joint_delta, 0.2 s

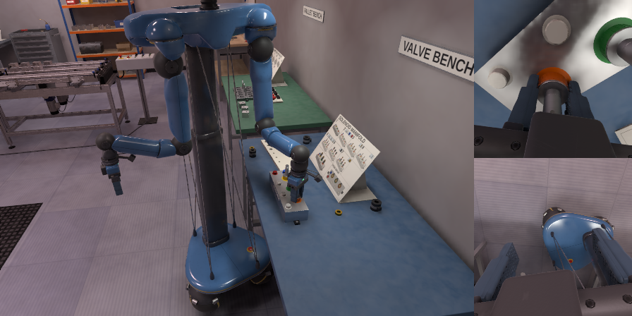R joints 97 -7 120 0 -113 0, 43 -513 152, 0 0 -100, -99 12 0, 94. L joints -8 3 96 0 -99 -154, 453 166 76, 0 0 -100, -32 95 0, 35. Torso joints 845. Base. Camera 1294 -594 959, -75 41 -52, 50 87 -3

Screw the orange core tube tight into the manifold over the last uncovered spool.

R500500499500500500500 L498500501500499496525 B500500500
